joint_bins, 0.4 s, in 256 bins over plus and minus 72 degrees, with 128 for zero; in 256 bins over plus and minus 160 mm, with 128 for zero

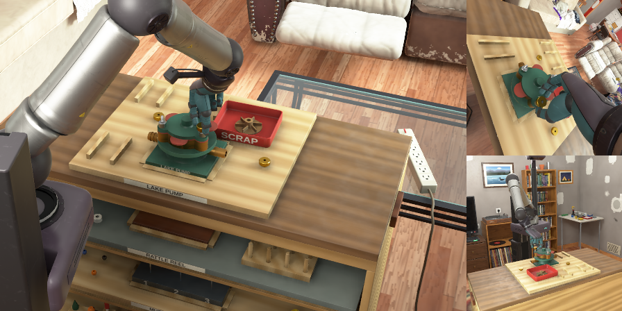R joints 72 39 36 99 13 36 -78, 472 -272 135, -10 -4 -99, 92 39 -10, 30, tips 14 24 125, 24 69 126, 7 69 125, -10 41 66, -22 39 60. Torso joints 786. Camera -941 -430 1107, 80 5 -60, 9 -100 3

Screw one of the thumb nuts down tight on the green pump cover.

118 147 137 98 99 183 74 79 128 128 128 128 128 128 128 128 128 128 128 128 128 128 128 128
